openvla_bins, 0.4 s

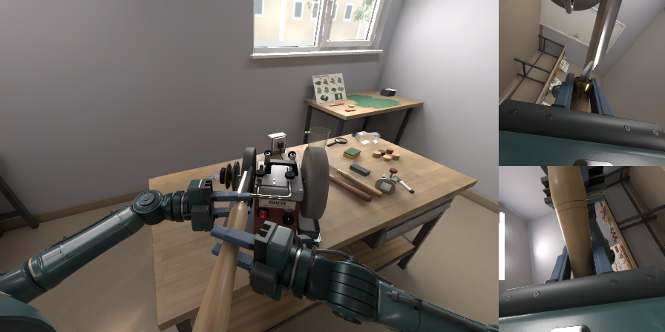R -52 132 362, -91 -19 37, -2 91 41, 31. L -10 86 472, 100 -3 5, -1 -93 -38, 26. Base. Head 16 32. Camera 639, 0 -84 -54

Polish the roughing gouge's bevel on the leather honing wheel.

128 128 128 128 128 128 0 128 128 128 128 128 128 1 128 128 128 128 128
